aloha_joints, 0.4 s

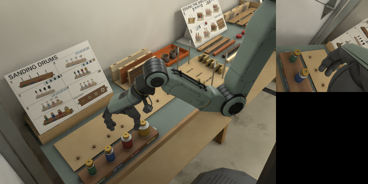R joints -62 11 121 -16 -98 19, 351 433 208, 1 -1 -100, 81 59 0, 69, tips 20 12 148, 31 101 150, 9 101 150, -13 48 80. Torso joints 766. Base. Camera -126 736 815, 60 -49 -63, -68 -72 -9
[-1.089, 0.184, 2.120, -0.281, -1.706, 0.335, 0.60, 0.020, 0.012, 0.148, 0.031, 0.101, 0.150, 0.009, 0.101, 0.150, -0.013, 0.048, 0.080, 0.766, 0.000, 0.000, 0.000]

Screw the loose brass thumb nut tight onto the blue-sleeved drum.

[-0.961, 0.158, 2.205, 0.027, -1.718, -0.031, 0.61, 0.020, 0.012, 0.148, 0.031, 0.101, 0.150, 0.008, 0.101, 0.150, -0.013, 0.048, 0.080, 0.766, 0.000, 0.000, 0.000]
